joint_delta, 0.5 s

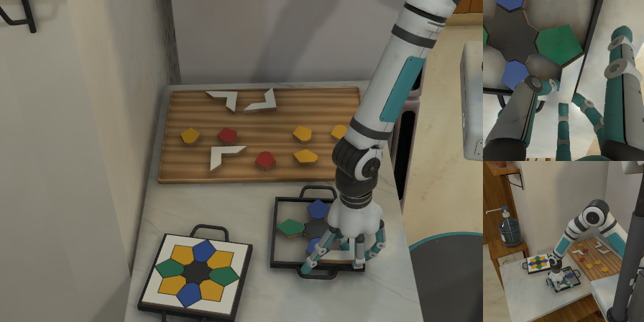R joints -49 36 115 5 30 -97, 357 365 36, -4 2 -100, -78 62 5, 28, tips 0 -22 147, 100 -33 140, 13 18 147, -13 18 147, -101 -33 139. Torso joints 675. Base. Camera 347 1320 1138, 17 -72 -67, -98 -20 -4

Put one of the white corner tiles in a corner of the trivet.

R500500500500500500507t500496500i504499497m503504500r498504500l497499498 B500500500
